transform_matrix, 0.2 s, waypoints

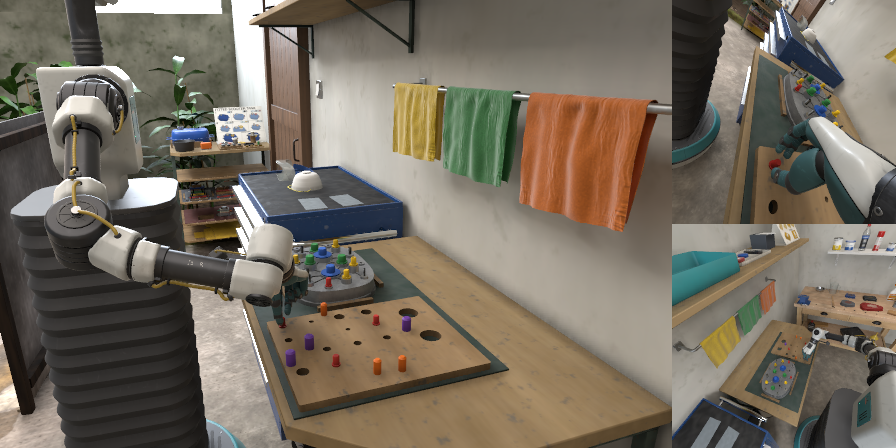R 349 -400 49, 2 6 -100, 35 93 7, 21, tips 15 29 125, 24 65 125, 6 65 125, -9 40 66, -21 39 59. Base. Camera 234 -1315 535, 24 92 -31, 97 -25 -2
matrix: -0.936 0.352 0.024 0.349 0.353 0.933 0.065 -0.400 0.000 0.069 -0.998 0.049; gripper: 0.021; thumb: 0.015 0.029 0.125; index: 0.024 0.065 0.125; middle: 0.006 0.065 0.125; ring: -0.009 0.040 0.066; little: -0.021 0.039 0.059
base: 0.000 0.000 0.000

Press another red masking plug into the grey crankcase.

matrix: -0.936 0.351 0.024 0.349 0.352 0.934 0.064 -0.400 0.000 0.068 -0.998 0.039; gripper: 0.019; thumb: 0.015 0.032 0.124; index: 0.024 0.062 0.125; middle: 0.006 0.063 0.125; ring: -0.010 0.040 0.066
base: 0.000 0.001 0.000
